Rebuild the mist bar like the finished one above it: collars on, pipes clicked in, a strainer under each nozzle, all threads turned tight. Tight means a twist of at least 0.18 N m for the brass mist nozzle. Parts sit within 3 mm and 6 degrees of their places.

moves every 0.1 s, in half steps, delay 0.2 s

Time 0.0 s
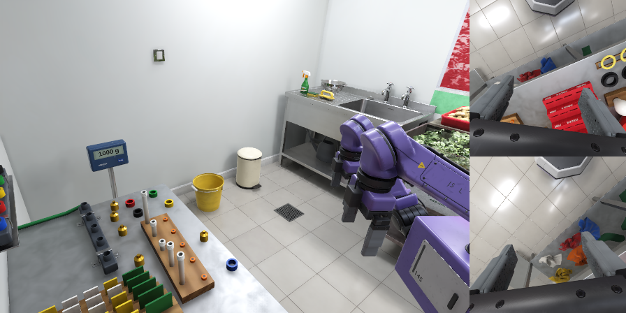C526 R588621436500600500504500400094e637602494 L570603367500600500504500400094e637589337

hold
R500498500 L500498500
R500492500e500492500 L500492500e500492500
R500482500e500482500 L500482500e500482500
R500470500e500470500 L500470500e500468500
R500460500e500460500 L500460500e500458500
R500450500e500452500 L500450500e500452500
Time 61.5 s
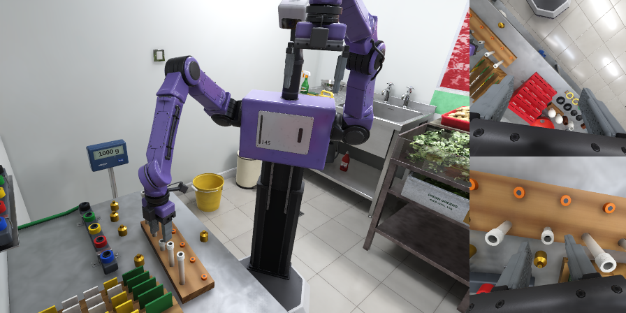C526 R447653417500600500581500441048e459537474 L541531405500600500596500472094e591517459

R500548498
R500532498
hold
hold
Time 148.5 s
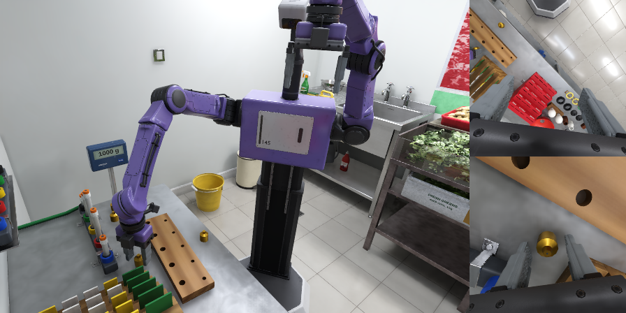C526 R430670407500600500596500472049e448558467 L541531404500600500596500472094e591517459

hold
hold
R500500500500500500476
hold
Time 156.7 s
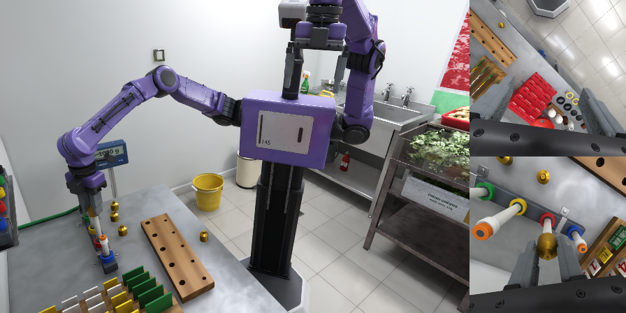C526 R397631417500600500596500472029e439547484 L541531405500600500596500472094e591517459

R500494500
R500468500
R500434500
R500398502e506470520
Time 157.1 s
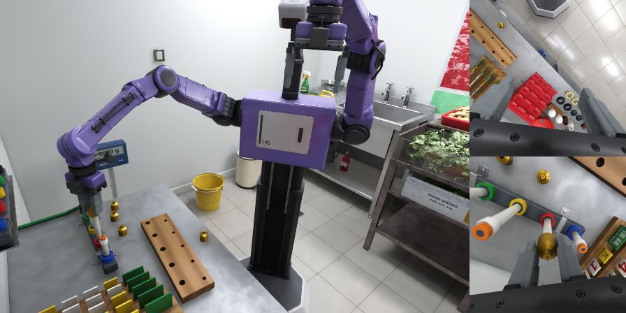C526 R397631417500600500596500472029e439547484 L541531405500600500596500472094e591517459

R496382508
R479400532
R455438563
R434484587
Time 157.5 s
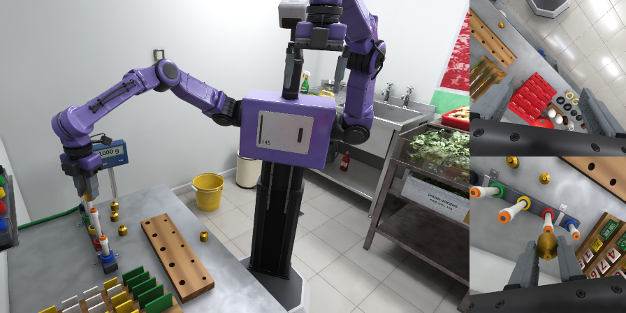C526 R396615418499600500596500472029e440543487 L542531405500600500596500472094e591517459

R424518600
R420540604
R426550599
R440554583
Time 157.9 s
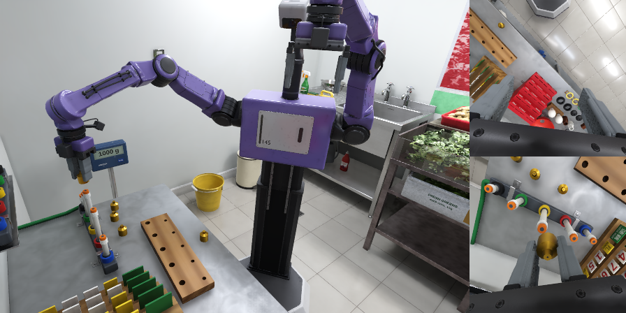C526 R385612432500600500596500472029e437541497 L541531405500600500596500472094e591517459

R455554563
R475540537
R488520516500500500500
hold
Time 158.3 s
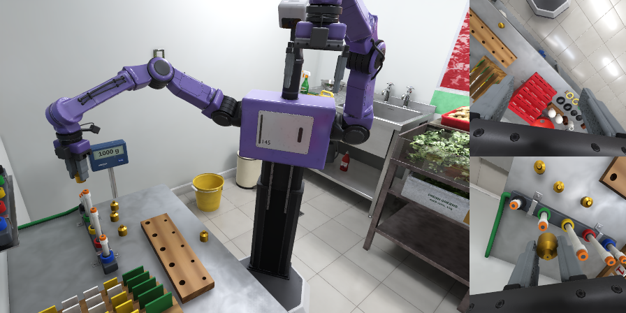C526 R375621446500600500596500472029e431544505 L541531405500600500596500472094e591517459

hold
hold
hold
hold
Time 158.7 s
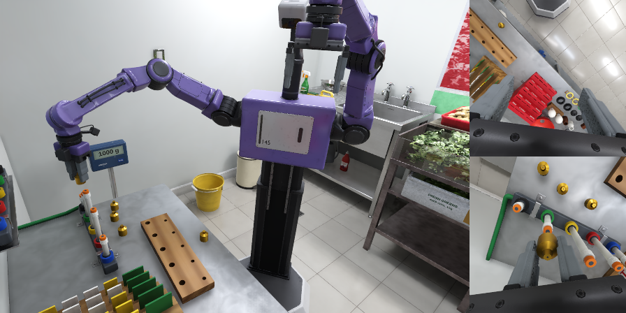C526 R374623447500600500596500472029e430546506 L541531405500600500596500472094e591517459

R500500500496500502500
R500502500490500502500
R500520502478500506500e489502552
R502540504470500509500e485510574
R502556506462500511500e484516586
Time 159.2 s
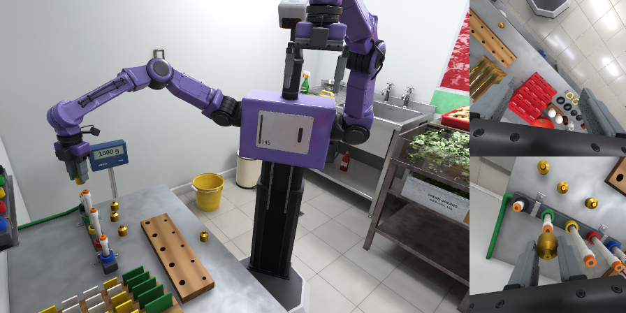C526 R374623447499600498596500472029e430545507 L541531404500600500596500472094e591517459

R504554506462500511500e489512574
R504544504472500507500e497506546
R504530502e500500516
R502518500e502496496
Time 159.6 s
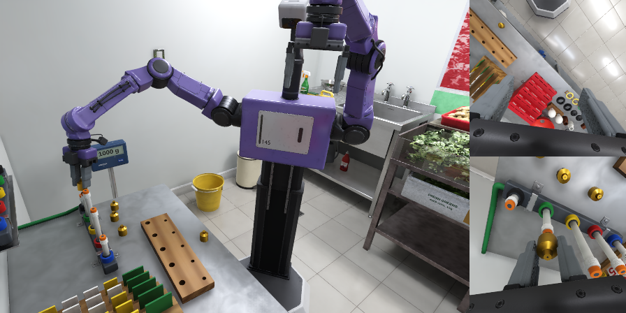C526 R374631448494597478596500472029e428547520 L541531405500600500596500472094e591517459

Re504492488
R500506496
R498502494502500500500
R496502494514500498500
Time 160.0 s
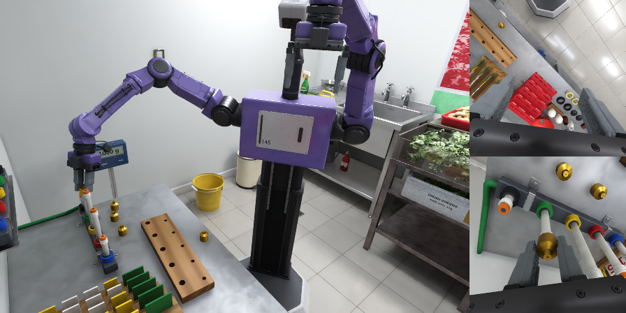C526 R375635448492596472596499472029e428547522 L542531404500600500596500472094e591517459

R496504494526500493500
R498506494536500489500
R500510496536500489500
R502512498526500493500
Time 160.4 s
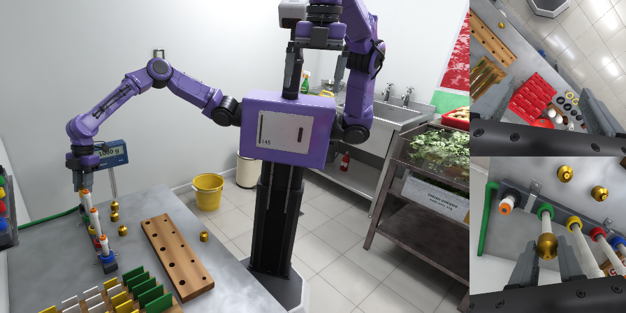C526 R374635448494598479596500472029e428547516 L541531405500600500596500472094e591517459

R502512500
hold
hold
hold
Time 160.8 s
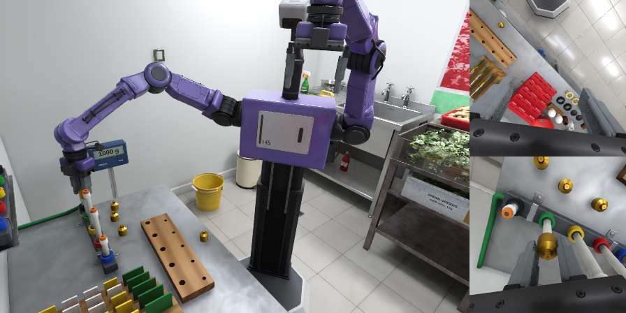C526 R374637447498600496596500472029e428549506 L542531405500600500596500472094e591517459

hold
hold
R500510500500500498521
hold
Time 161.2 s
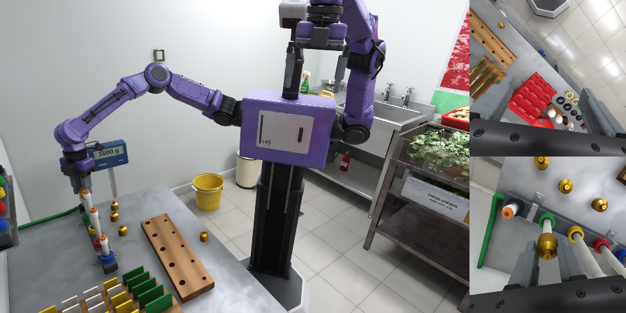C526 R374637447498600496596500472029e428549505 L542531405500600500596500472094e591517459

hold
hold
hold
R502496502504500500500
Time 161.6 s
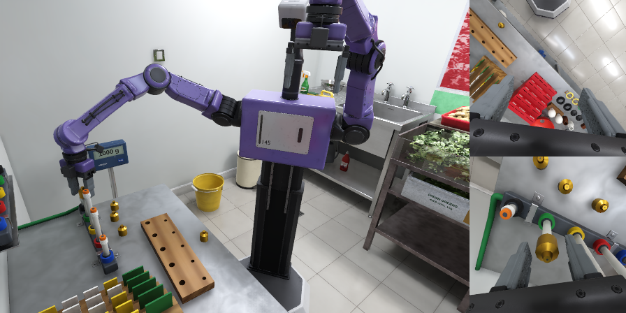C526 R374638447499600496596499472050e428550505 L541531404500600500596500472094e591517459

R502496502508500498500
R500494500508500498500
hold
R500496500502500500500
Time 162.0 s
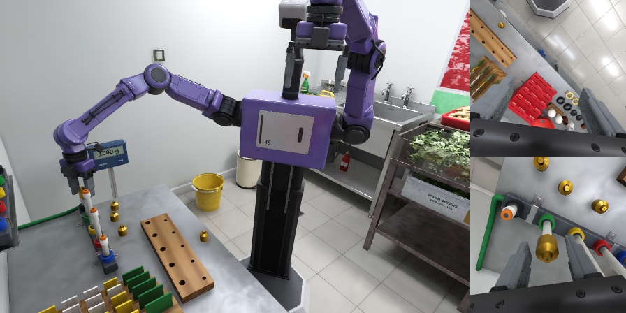C526 R374638447500600498596500472050e428550504 L542531405500600500596500472094e591517459

hold
hold
hold
hold
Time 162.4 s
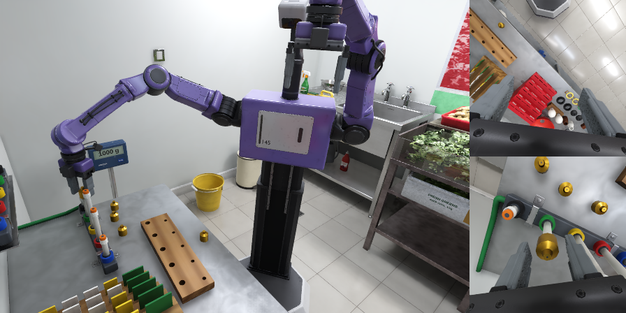C526 R374637447500600500596500472050e429550503 L541531405500600500596500472094e591517459

R500500500500500500475
hold
hold
hold
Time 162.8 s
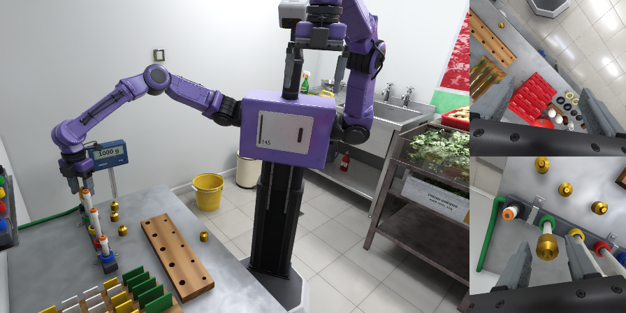C526 R374637447500600500596500472035e429550503 L541531405500600500596500472094e591517459

R502498500500506500500
R502498500500542500495
R502498500500584500500
R500500500500616500500
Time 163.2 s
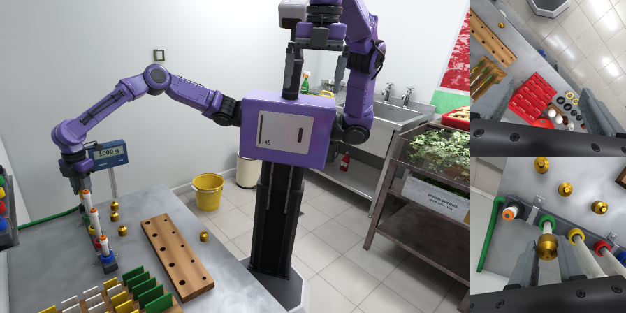C526 R374637447500600500595500470029e429550503 L541531405500600500596500472094e591517459

R500500500500626500500
R502500500500628500500
R502498500500628500500
R502498500500628500500
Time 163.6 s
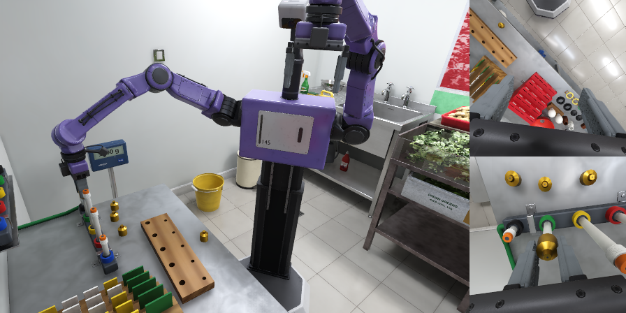C526 R374637448500600500557500418029e432548498 L541531405500600500596500472094e591517459

R502498500500628500500
R502498498500628500500
R502498498500628500500
R502498498500626500500
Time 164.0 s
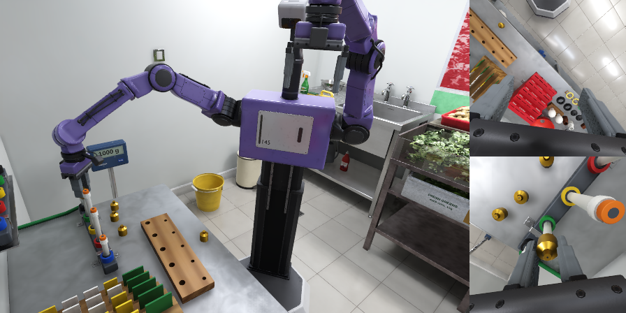C526 R374637448500600500484500401029e436545492 L541531405500600500596500472094e591517459

R502498498500626500500
R502498498500628500500e517502472
R502498498500628500500
R500498496500628500500
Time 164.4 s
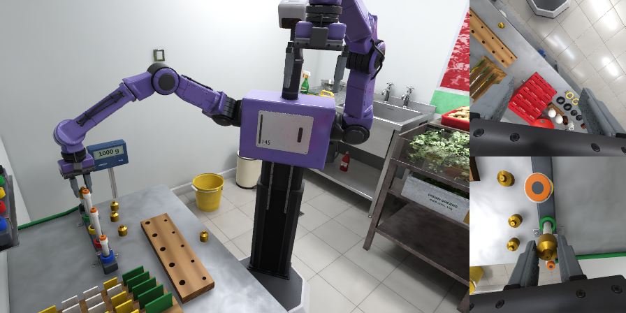C526 R374637448500600500420500439029e439545486 L541531405500600500596500472094e591517459

R500498496500628500500
R500498496502628500500
R500498496500620500500
R500498496500586500500
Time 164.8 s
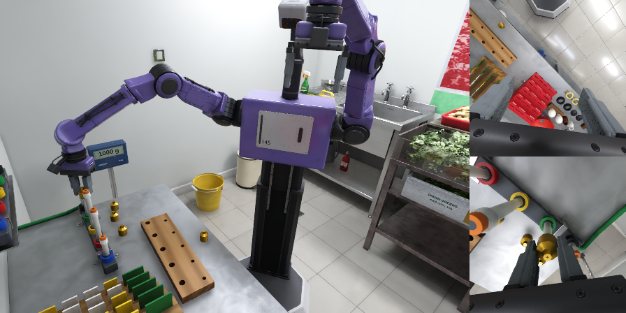C526 R374637448500600500401500512029e442546481 L542531405500600500596500472094e591517459

hold
R498498496
hold
hold
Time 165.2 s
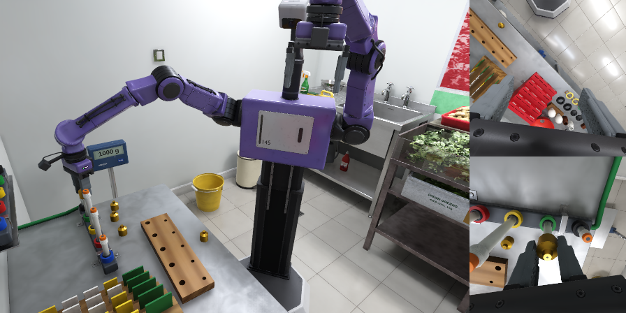C526 R375637448500600500417500556029e445547477 L542531405500600500596500472094e591517459

R498498496500498502510
hold
hold
R500500500500500500500
R500500502500492500500
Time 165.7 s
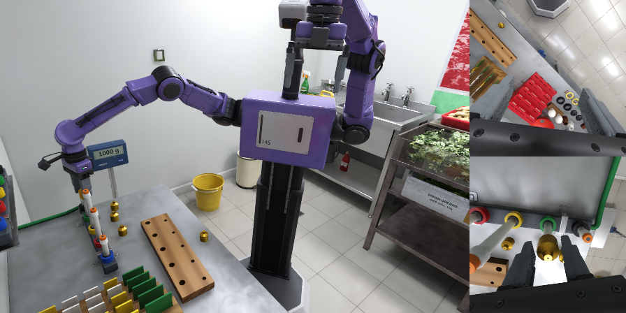C526 R374637448500600500417500556039e445547477 L542531405500600500596500472094e591517459

R500498502500456500500
R500500502500414500500
R500500500500384500500
R500502500500374498500
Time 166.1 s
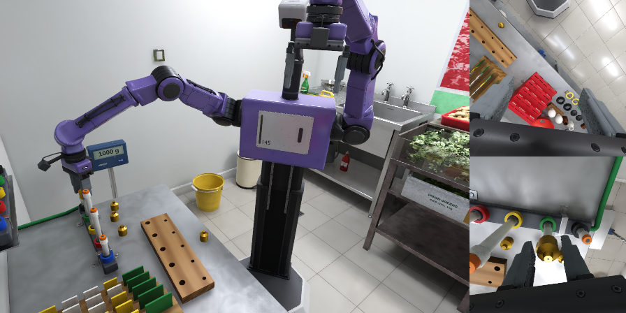C526 R374637448500600500413500550039e445547477 L542531405500600500596500472094e591517459

R500500500500370500500
R500500500500370500500
R502498500500370500500
R502498498500370500500
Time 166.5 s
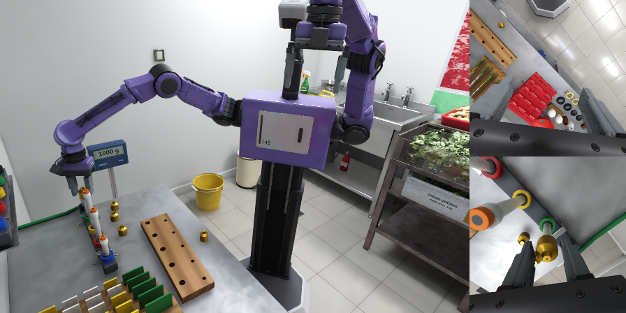C526 R374637448500600500402500481039e442546482 L541531405500600500596500472094e591517459

R500498500500370500500
R500500500500370500500
R500500500500370500500
R502500500500370500500e475506539
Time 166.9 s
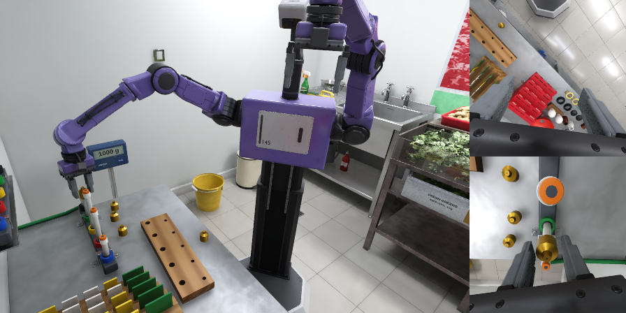C526 R374637447500600500444500417039e438545487 L542531405500600500596500472094e591517459

R502500500500370500500
R502500500500370500500
R500500500500372500500
R500500500502372500500
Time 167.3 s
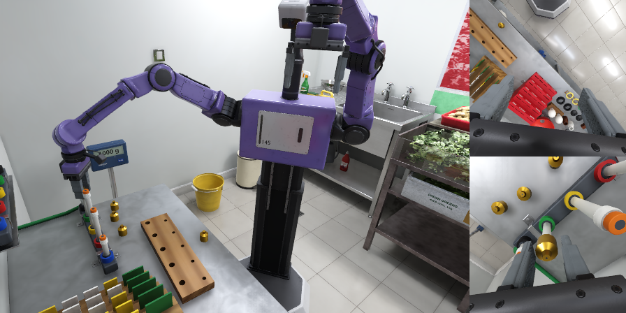C526 R374637447500600500518500402039e434546494 L541531405500600500596500472094e591517459

R500500500500370500500
R502500500500370500500e477520536
R502500500500370500500
R502500500500370500500
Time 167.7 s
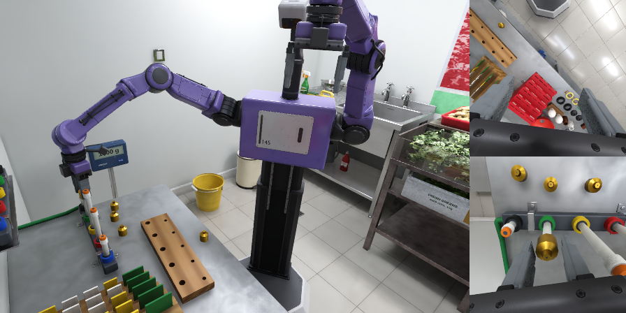C526 R374637447500600500582500442039e431548499 L541531405500600500596500472094e591517459

R500500500500370500500
R500500500500370500500
R500500500500370500500e483530530
R502500500500370500500
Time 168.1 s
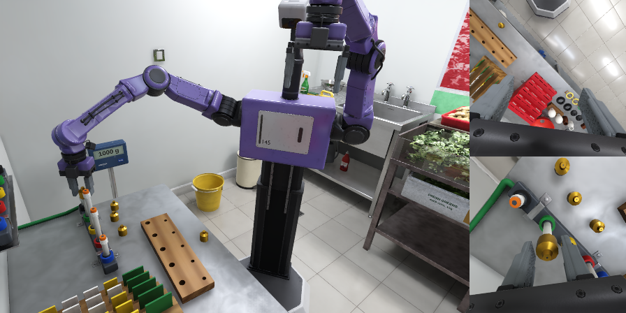C526 R374637448500600500599500517039e427552505 L541531405500600500596500472094e591517459

R500500500500370500500
R500500500500372500500
R500500500500372500500
R502500500500378500500
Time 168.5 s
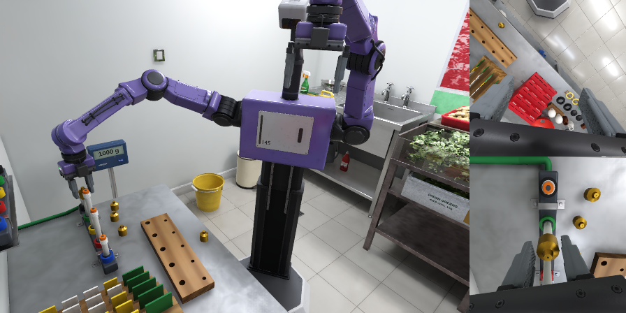C526 R374637447500600500558500581039e424557510 L541531405500600500596500472094e591517459

R502500500500412500500
hold
hold
hold
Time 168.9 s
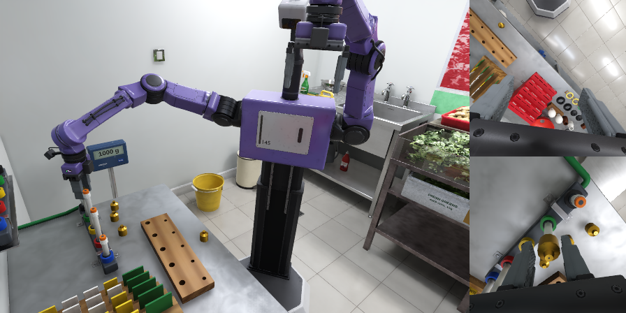C526 R374637448500600500491500600039e423561513 L541531405500600500596500472094e591517459

hold
R500500500500500500483
hold
hold
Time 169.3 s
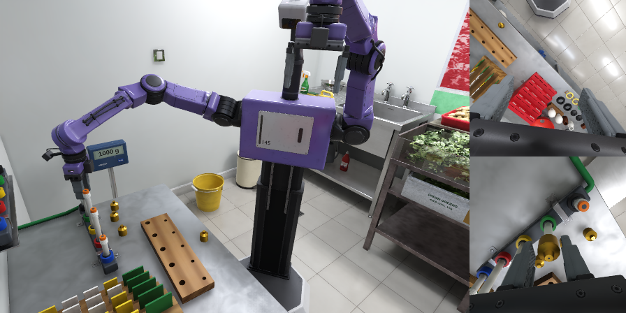C526 R374638448500600500486500599039e423561513 L541531405500600500596500472094e591517459

hold
R500500498500524500500
R500500498500566500500e504492498
R500500498500604500490
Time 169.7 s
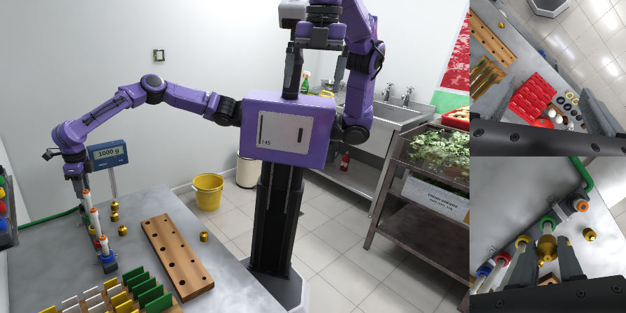C526 R374638448500600500486500599029e423561513 L541531405500600500596500472094e591517459

R500500498500624500500
R500500498500630500500
R500500498500632500500
R500500498500632500500
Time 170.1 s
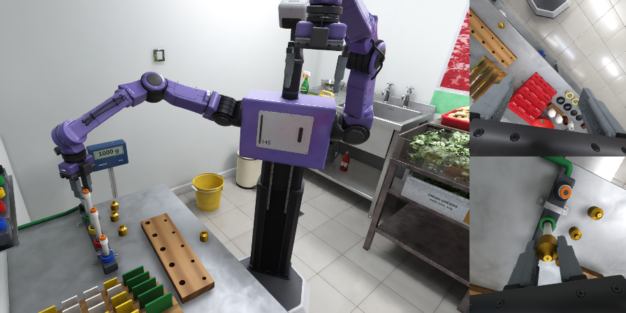C526 R374638448500600500543500590029e423559511 L542531405500600500596500472094e591517459

R500500498500632500500e516474476
R500500498500632500500
R500500498500632500500
R500500498500630500500
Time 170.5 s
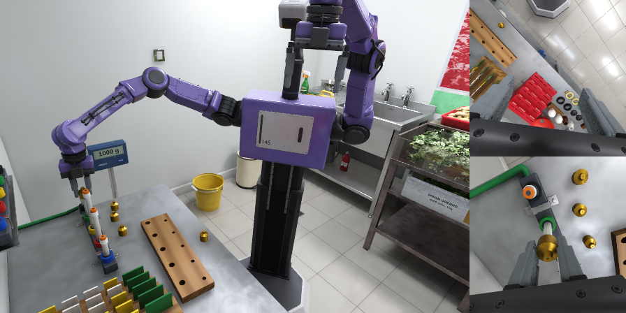C526 R374638448500600500594500533029e426554507 L542531405500600500596500472094e591517459

R500500498500630500500e519480470
R500500498500630500500
R500500498500632500500
R500500498500632500500
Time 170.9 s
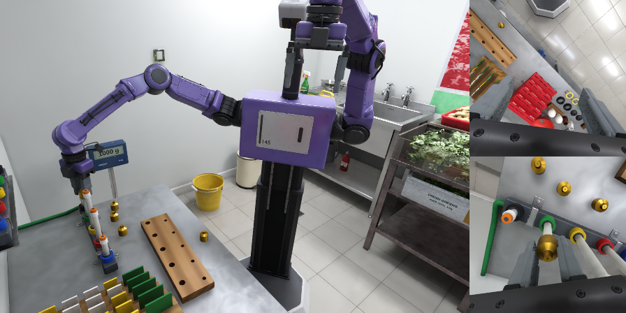C526 R374638448500600500590500457029e429549501 L542531405500600500596500472094e591517459

R500500498500632500500
R500498498500630500500
R500498498500630500500e519492470
R500498498500630500500
